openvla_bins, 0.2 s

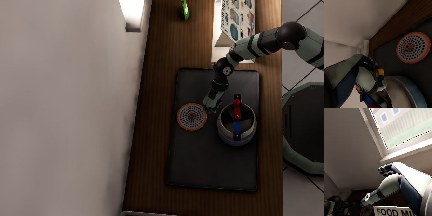R 228 -423 1615, -22 96 -19, -97 -19 13, 81, tips 13 -10 103, 18 89 104, 3 90 105, -11 90 102. L 208 6 1685, 32 58 75, 75 -64 17, 7, tips 14 -25 91, 16 -51 92, 5 -37 54, -8 -34 49. Base. Camera 2463, -13 -41 -90

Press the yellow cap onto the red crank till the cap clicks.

128 128 128 128 128 128 255 128 128 128 128 128 128 128 128 128 128 128 128 135 123 105 137 143 173 0 129 128 128 128 128 128 128 127 128 128 127 127 128 128 128
